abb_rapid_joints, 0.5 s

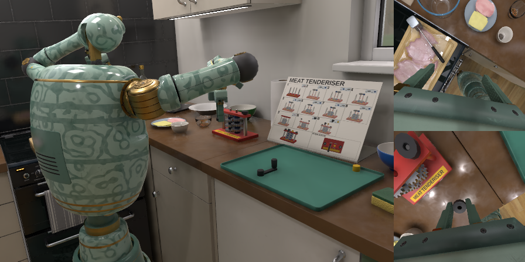R joints 115 40 -104 99 -109 103 -110, 496 -196 119, -1 0 -100, -71 -70 1, 29. L joints 166 77 -116 131 159 -127 99, 336 330 284, 29 0 -96, 0 -100 0, 110. Torso joints 319. Base. Camera -595 -968 446, 74 61 -27, 62 -78 -6
T_ROB_R: MoveAbsJ [114.9,40.0,-104.3,99.1,-109.4,103.0,-109.9], vmax, fine, tool0;
T_ROB_R: g_MoveTo 28.8;
T_ROB_L: MoveAbsJ [166.1,77.0,-115.7,130.8,159.1,-126.8,98.6], vmax, fine, tool0;
T_ROB_L: g_MoveTo 110.0;
Set_torso [318.9];
Set_base [0.0,0.0,0.0];

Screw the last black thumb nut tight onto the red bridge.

T_ROB_R: MoveAbsJ [114.0,15.3,-104.8,63.5,-105.4,106.9,-126.2], vmax, fine, tool0;
T_ROB_R: g_MoveTo 19.0;
T_ROB_L: MoveAbsJ [166.1,77.1,-115.7,130.8,159.2,-126.8,98.6], vmax, fine, tool0;
